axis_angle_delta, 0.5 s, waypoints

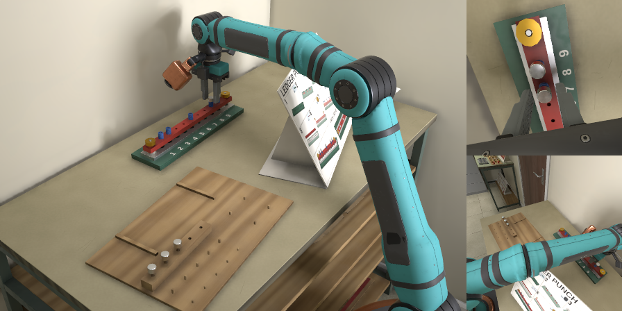R 874 -140 86, 0 0 -100, -100 -7 0, 32. Base. Camera -143 1001 878, 53 -65 -55, -78 -63 0

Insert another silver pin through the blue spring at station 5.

position: -3.9 5.7 5.8; rotation: -0.66 -0.75 -0.02 0.1
base: 0.0 0.0 0.0
